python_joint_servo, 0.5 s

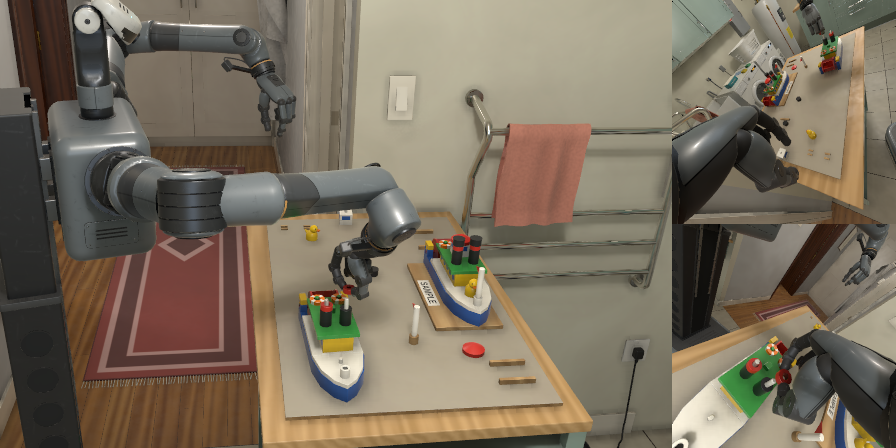R joints 72 104 -76 109 142 -73 -84, 443 -351 1020, 0 0 -100, -9 100 0, 8, tips 17 29 107, 25 62 109, 6 45 65, -13 42 58. L joints 114 106 -103 116 132 -61 -36, 498 296 1131, -2 0 -100, -50 87 1, 19, tips 16 -22 124, 26 -71 125, 6 -44 75, -13 -40 66. Torso joints 664. Base. Camera -41 -1426 1711, 35 84 -42, 93 -37 4
right.servo_j([1.257, 1.823, -1.323, 1.908, 2.471, -1.280, -1.466])
right.gripper.move(0.008)
right.move_thumb(0.017, 0.029, 0.107)
right.move_index(0.025, 0.062, 0.109)
right.move_middle(0.006, 0.045, 0.065)
right.move_ring(-0.013, 0.042, 0.058)
left.servo_j([1.989, 1.844, -1.794, 2.022, 2.299, -1.064, -0.622])
left.gripper.move(0.019)
left.move_thumb(0.016, -0.022, 0.124)
left.move_index(0.026, -0.071, 0.125)
left.move_middle(0.006, -0.044, 0.075)
left.move_ring(-0.013, -0.040, 0.066)
torso.move(0.664)
base.move(0.000, 0.000, 0.000)

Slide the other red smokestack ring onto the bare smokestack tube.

right.servo_j([1.248, 1.853, -1.324, 1.930, 2.482, -1.273, -1.474])
right.gripper.move(0.000)
right.move_thumb(0.018, 0.031, 0.106)
right.move_index(0.025, 0.059, 0.108)
right.move_middle(0.006, 0.044, 0.066)
right.move_ring(-0.013, 0.041, 0.059)
left.servo_j([1.989, 1.847, -1.793, 2.024, 2.297, -1.064, -0.621])
left.gripper.move(0.020)
left.move_thumb(0.016, -0.021, 0.124)
left.move_index(0.025, -0.071, 0.125)
left.move_ring(-0.013, -0.040, 0.067)
base.move(0.000, 0.000, 0.001)
